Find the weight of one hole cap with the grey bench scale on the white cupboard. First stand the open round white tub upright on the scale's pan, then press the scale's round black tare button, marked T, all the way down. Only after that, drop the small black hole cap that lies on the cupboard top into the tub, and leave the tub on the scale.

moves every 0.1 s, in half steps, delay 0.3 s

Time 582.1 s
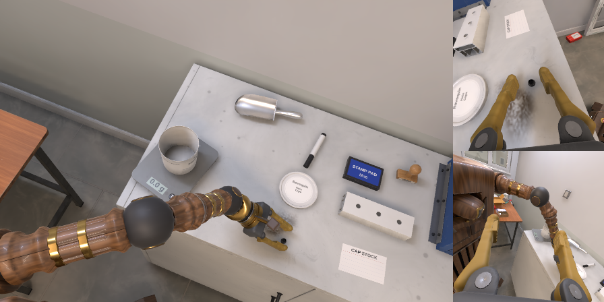C563 R511675237433506574574498567100e496623159 L558762311577558473467500406040e469674294

hold
hold
L491496495500500500470
hold
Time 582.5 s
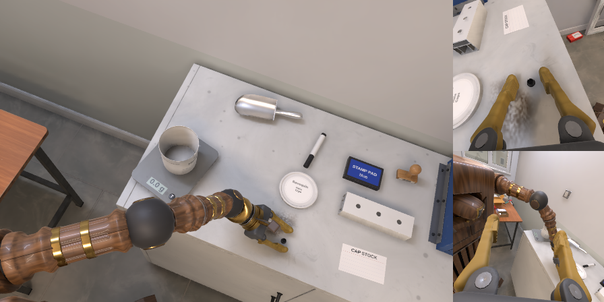C563 R511675237433506574574498567100e496623159 L558765311577558473467500406040e469676295

hold
hold
hold
hold
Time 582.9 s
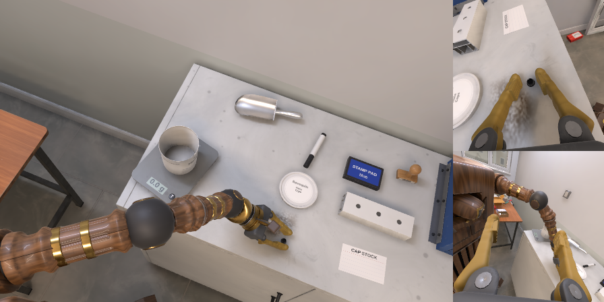C563 R511675237433506574574498567100e496623159 L558765311577558473467500406017e469676295

L492494497
Re524524522 L488476499500496500500e501518497
L484454508498490501500e500490491
L476430525498482501500
L467422547498476501500
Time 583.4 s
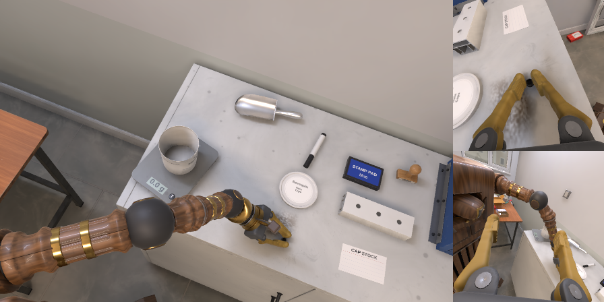C563 R511675237433506574574498567100e496623159 L558764311577558473467500406012e469676295

L458428574500472500500
L450442598500468500500e486476527
L442454610501466502500
L436458611499466503500
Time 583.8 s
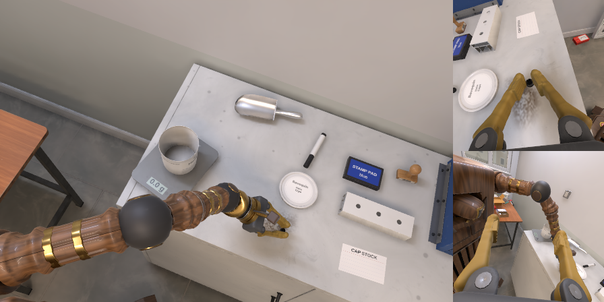C563 R511675237433506574574498567100e496623159 L554752319580558483480499402012e467663293

L424458604499466503500
L410454595498466501500e479474530
L398452578501468502500
L390450562501470502500
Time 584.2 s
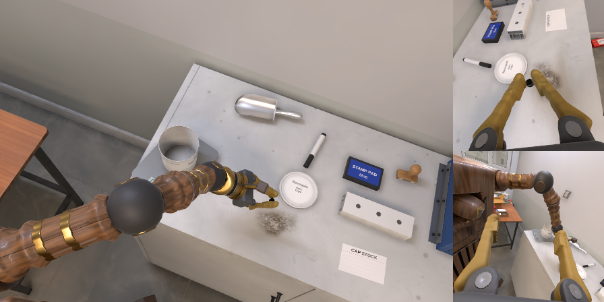C563 R511675237433506574574498567100e496623159 L546745336581559498498500400012e465657296

L381450549501472502500
L377450540498472501500
L374450534498474501500e474458501
L373452532499474503500
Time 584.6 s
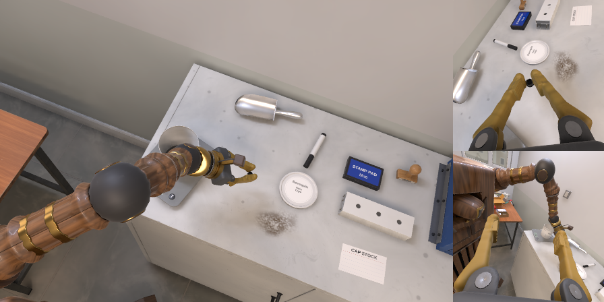C563 R511675237433506574574498567100e496623159 L530737351580559514517500401012e460646299

L374458534501474502500
L376468542501474502500
L381486553499474503500
L393504559499474503500
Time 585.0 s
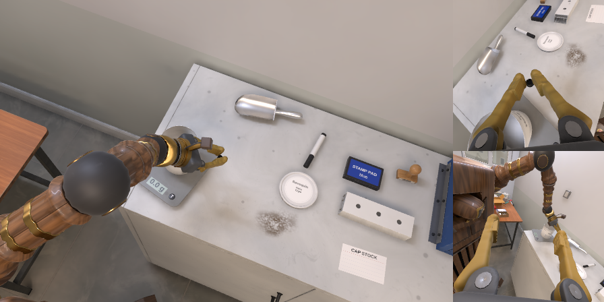C563 R511675237433506574574498567100e496623159 L508728358576560526533499406012e453635298

L420530550499480503500e508538543
L444550536501486502500
L469558519
L482552509
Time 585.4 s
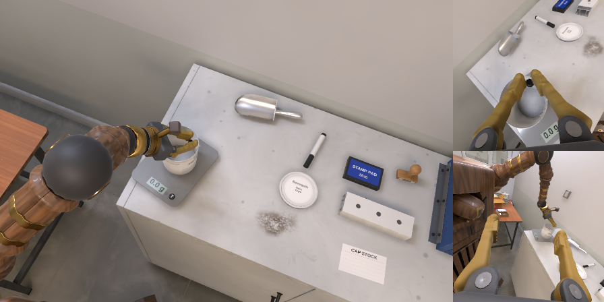C563 R511675237433506574574498567100e496623159 L488727368570560538548500413012e447631303

L490532503
L493516499
hold
hold
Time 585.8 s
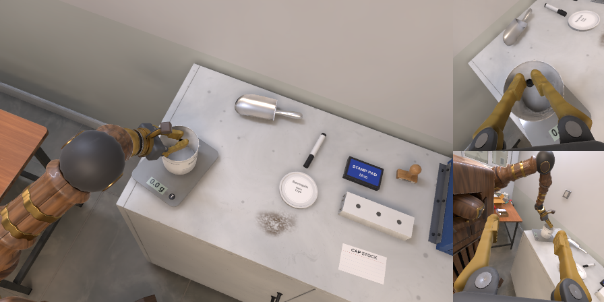C563 R511675237433506574574498567100e496623159 L484736371568561541551500414012e450637307

hold
L497498499500500500523
hold
hold
hold
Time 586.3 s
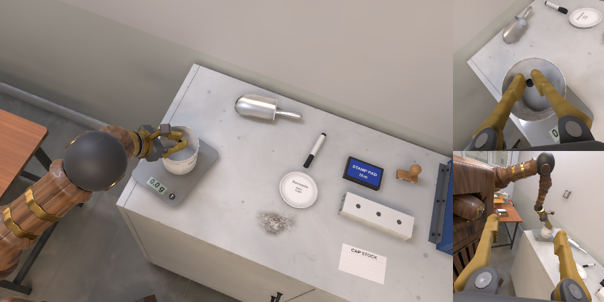C563 R511675237433506574574498567100e496623159 L484737371568561541551500414012e451639308

L496496495500500500503
L489480492
L481460485500500500511
L478434473
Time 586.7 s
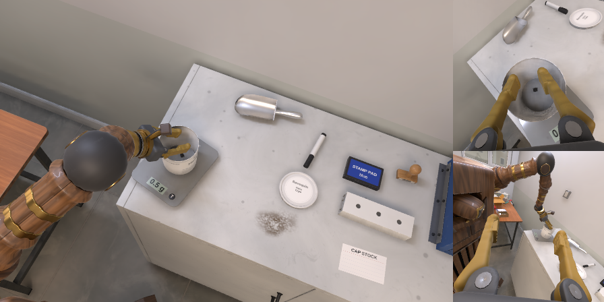C563 R511675237433506574574498567100e496623159 L484737371568561541551500414037e451638308

L480416459500500500524e482444449
L489406441e480436427
L498402428500500500533e479436410
L505404422e473440404
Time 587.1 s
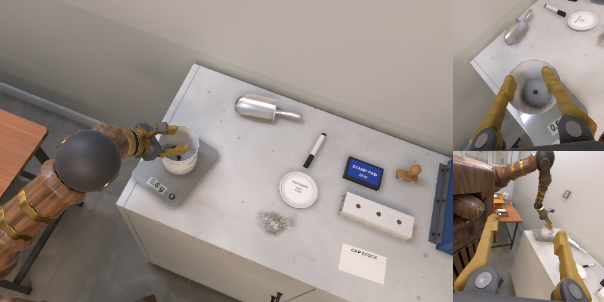C563 R511675237433506574574498567100e496623159 L482729369568561541551500414052e447630303

L505410424500502500518e470448406
L505428437e473464426
L503446456e483480451
L501470475
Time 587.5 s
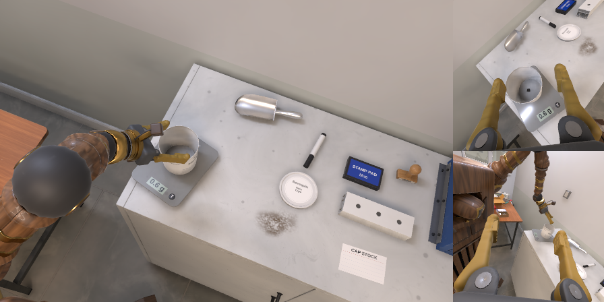C563 R511675237433506574574498567100e496623159 L482715358568560541552500414092e442619290

hold
hold
hold
hold
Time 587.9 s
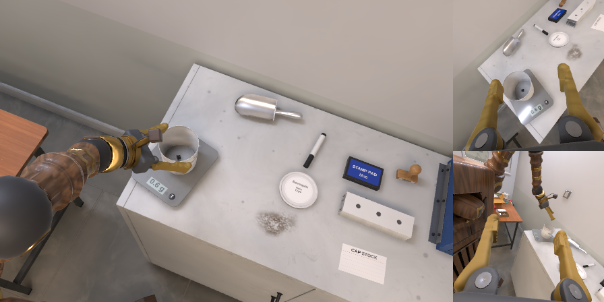C563 R511675237433506574574498567100e496623159 L483704350569560541551500414100e435613277

hold
hold
hold
hold
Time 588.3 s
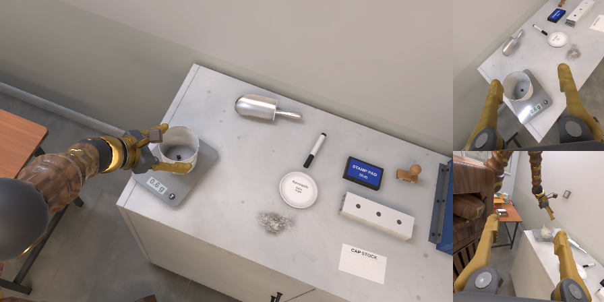C563 R511675237433506574574498567100e496623159 L483704349569560540551500414100e435612277

hold
hold
hold
hold
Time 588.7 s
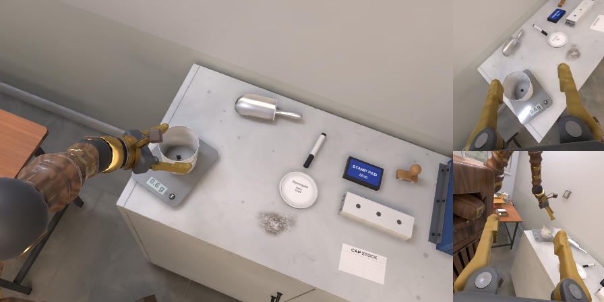C563 R511675237433506574574498567100e496623159 L483704349569560540551500414100e435612277

done
